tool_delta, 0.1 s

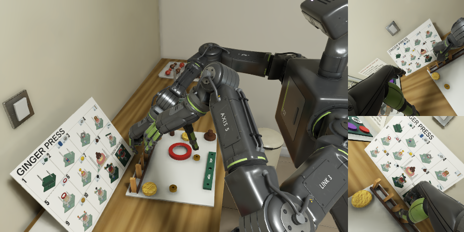R -129 632 753, 0 100 -1, -99 0 -11, 11, tips 15 28 124, 15 66 126, 6 44 74, -10 40 66, -22 39 59. L -8 429 533, 0 100 0, 99 0 -10, 96, tips 15 12 123, 21 -106 124, 4 -106 125, -13 -107 122, -28 -104 102. Base. Camera 736, -1 54 84, 100 1 0

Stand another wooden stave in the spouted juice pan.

R500500500500500500501t500500500i500500500m500501500r500500500l500500500 L500500500500500500500 B500500500
